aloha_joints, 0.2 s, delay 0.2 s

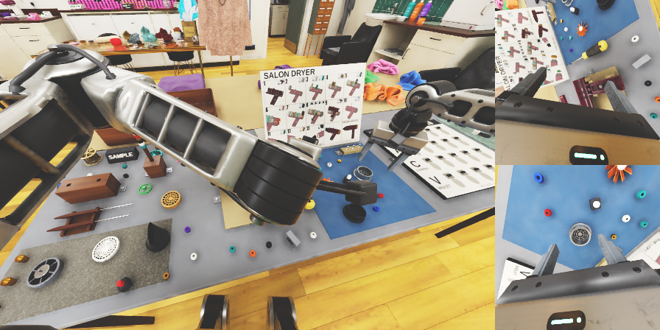R joints 90 60 -99 79 -88 81 -131, 493 -396 81, 0 0 -100, 50 86 0, 75. L joints 95 6 -93 128 -133 88 5, 340 -96 188, 61 -35 -71, -61 36 -71, 110. Torso joints 385. Base. Head 1 47. Camera 119 2 455, 68 2 -73, 2 -100 0
[1.650, 0.097, -1.623, 2.228, -2.319, 1.537, 0.081, 1.00, 1.568, 1.042, -1.723, 1.374, -1.542, 1.418, -2.285, 0.68, 0.385, 0.000, 0.000, 0.000, 0.024, 0.820]

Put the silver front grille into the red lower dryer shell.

[1.651, 0.096, -1.623, 2.229, -2.319, 1.538, 0.082, 1.00, 1.465, 0.981, -1.734, 1.273, -1.554, 1.313, -2.321, 0.68, 0.385, 0.000, 0.000, 0.000, 0.024, 0.820]
